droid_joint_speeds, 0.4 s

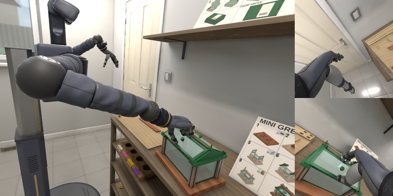R joints 85 116 -107 113 32 -14 56, 401 -587 169, 38 -10 -92, 89 -22 39, 46, tips 15 16 124, 24 77 125, 6 78 125, -10 40 63, -22 40 55. L joints 103 67 -69 125 81 -94 56, 456 259 388, 0 0 -100, -100 0 0, 96, tips 15 12 123, 21 -106 124, 4 -106 125, -13 -107 122, -28 -104 102. Torso joints 775. Base. Camera -79 -930 484, 60 75 -26, 79 -61 8

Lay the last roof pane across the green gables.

[-0.11, 0.04, 0.12, 0.05, 0.07, 0.00, -0.03, 0.50, 0.000, 0.000, 0.000, 0.000, 0.000, 0.000, 0.003, -0.001, 0.000, 0.000, 0.000, 0.004, 0.002, 0.001, 0.005, 0.00, 0.01, 0.00, 0.00, 0.00, 0.00, 0.00, 0.00, 0.000, 0.000, 0.000, 0.000, 0.000, 0.000, 0.000, 0.000, 0.000, 0.000, 0.000, 0.000, 0.000, 0.000, 0.000, 0.000, 0.000, 0.000, 0.000]
